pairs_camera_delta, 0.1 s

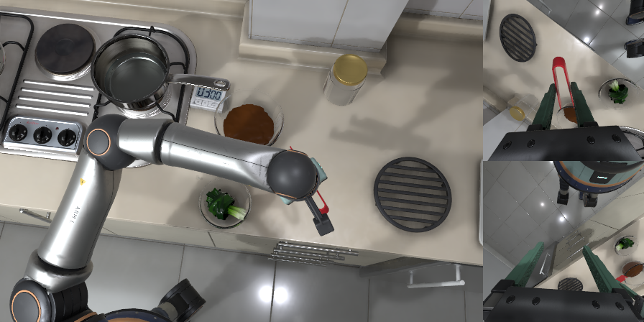R 112 313 626, 0 31 95, -62 -75 24, 80. L 126 51 817, 24 14 96, -81 58 12, 29. Camera 976, 0 -31 -95

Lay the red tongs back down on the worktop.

R: position x=+0 y=+0 z=+0 rotation rx=+0.0 ry=-0.1 rz=+0.1 | L: position x=+21 y=+0 z=+29 rotation rx=+9.5 ry=-8.8 rz=+7.1 grip=-1
